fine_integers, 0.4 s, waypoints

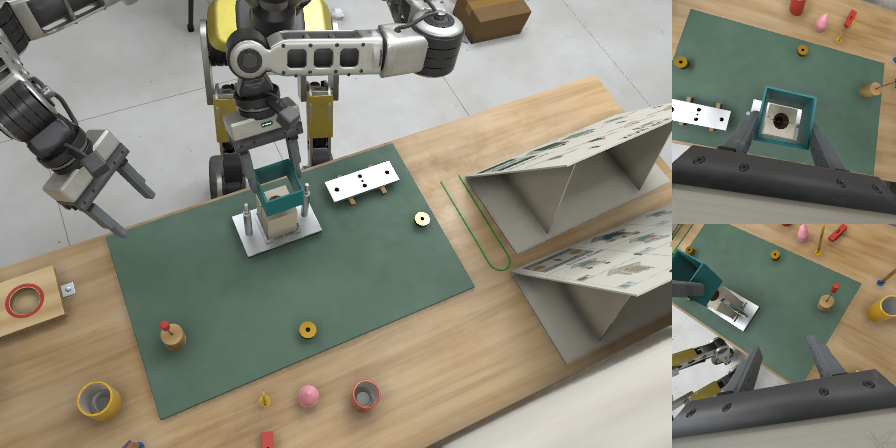R 526 -250 191, 26 45 -85, 87 -50 0, 64. L 467 -30 170, 48 15 -87, 30 -95 0, 65. Base. Camera 949 -64 959, -44 14 -89, 12 99 10
52627,-25002,19114,-24105,-13943,-6809,6366,46704,-2976,16952,-29282,-4452,-7846,6476,0,0,0

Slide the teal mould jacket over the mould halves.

52634,-24990,19107,-24103,-13940,-6809,6366,46636,-3078,14475,-29309,-4453,-7848,5477,0,4,-1
